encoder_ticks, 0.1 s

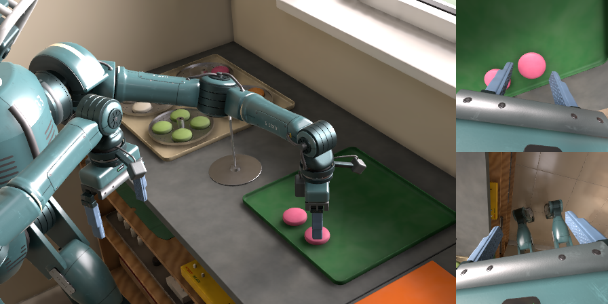R joints 100 16 -78 106 -76 101 -87, 353 -1 994, 0 0 -100, 0 -100 0, 110. L joints 70 40 -65 62 -108 94 46, 577 333 811, -1 -2 -100, 46 -89 1, 64. Torso joints 309. Base. Camera 1168 -748 1824, -50 67 -55, 83 55 -9
3186,2228,1158,3260,1178,3197,1058,110,2847,2500,1311,2754,820,3113,2570,64,309,0,0,2048

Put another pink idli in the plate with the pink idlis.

3186,2229,1159,3260,1178,3196,1058,110,2847,2498,1310,2752,819,3109,2567,64,309,0,0,2048
